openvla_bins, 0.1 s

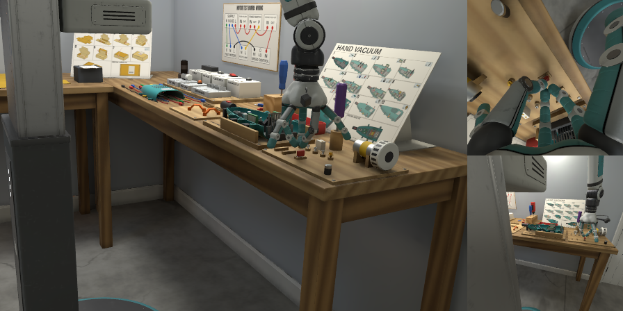R 163 -32 1171, -4 96 27, -49 -25 84, 6, tips 0 -7 145, 111 -36 130, 8 11 147, -8 11 147, -111 -36 130. Base. Camera 1179, 4 -96 -27

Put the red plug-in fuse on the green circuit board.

128 128 128 128 128 128 5 128 128 128 128 128 128 128 128 128 128 128 128 128 128 128 128 128 128
